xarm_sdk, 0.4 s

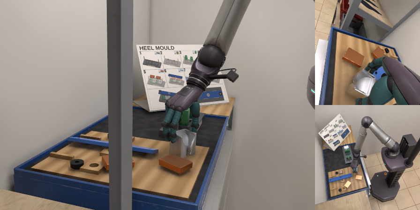R 450 -23 69, 0 0 -100, 52 86 0, 71, tips 15 4 124, 23 90 125, 6 90 125, -10 40 66, -21 39 59. Base. Camera 253 762 357, 32 -91 -25, -94 -34 3
arm.set_servo_cartesian([450.1, -23.2, 69.1, 179.9, 0.2, 148.8])
arm.set_gripper_position(628)
arm.move_thumb(14.8, 3.8, 124.4)
arm.move_index(23.3, 89.7, 125.4)
arm.move_middle(6.2, 89.7, 125.5)
arm.move_ring(-9.6, 40.4, 66.3)
arm.move_little(-21.3, 38.8, 59.5)
base.move(0.0, 0.0, 0.0)

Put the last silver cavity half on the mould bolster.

arm.set_servo_cartesian([450.2, -23.2, 69.2, 179.8, 0.2, 148.8])
arm.set_gripper_position(514)
arm.move_thumb(14.9, 10.5, 124.4)
arm.move_index(23.3, 82.2, 125.5)
arm.move_middle(6.2, 82.3, 125.5)
arm.move_little(-20.9, 38.9, 58.9)
